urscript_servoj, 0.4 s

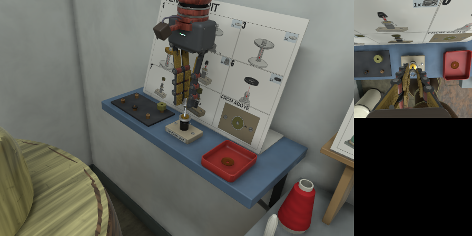R joints 1 8 33 105 1 33 11, 512 -8 103, 1 1 -100, -23 -97 -1, 16. Torso joints 260. Base. Camera -24 -294 409, 74 43 -51, 52 -85 5
servoj([0.0228, 0.1471, 0.5720, 1.8324, 0.0136, 0.5795, 0.1973])
rq_move(224)
set_torso([0.260])
set_base([0.000, 0.000, 0.0000])

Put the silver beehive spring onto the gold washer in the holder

servoj([0.0224, 0.1509, 0.5740, 1.8307, 0.0118, 0.5757, 0.1990])
rq_move(229)
set_base([0.000, 0.000, 0.0001])
